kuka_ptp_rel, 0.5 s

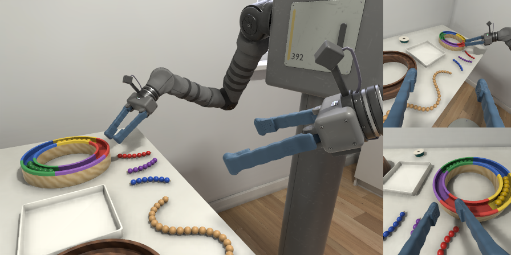R joints -15 30 19 125 -155 71 -28, 503 -390 881, 80 17 -57, 21 -98 1, 34. L joints 31 65 -37 132 -102 48 -27, 447 110 1026, 33 -82 -46, -91 -41 8, 124. Camera 762 387 1214, -54 -76 -36, -81 58 0

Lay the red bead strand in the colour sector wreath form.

R: PTP_REL {A1 -14.14, A2 -6.54, A3 3.56, A4 6.99, A5 1.14, A6 -5.90, A7 -2.17}
